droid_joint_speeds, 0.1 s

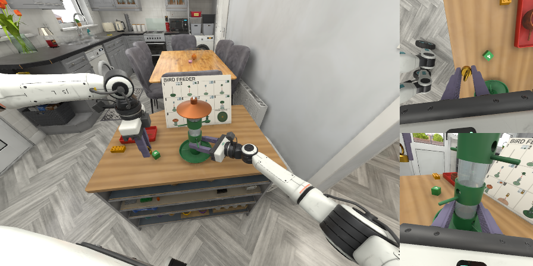R joints 52 8 -70 55 131 -30 -86, 587 167 793, 26 93 -26, 96 -27 0, 55. L joints 111 64 -113 112 -82 83 -20, 419 309 871, 0 -1 -100, 91 41 0, 27. Torso joints 289. Head 16 42. Camera 150 23 1264, 72 20 -67, 27 -96 0

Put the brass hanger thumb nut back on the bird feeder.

[0.00, 0.00, 0.00, 0.00, 0.00, 0.00, 0.00, 0.66, 0.47, -0.09, 0.15, -0.13, 0.39, 0.49, 1.75, 0.88, -0.002, 0.00, 0.00]
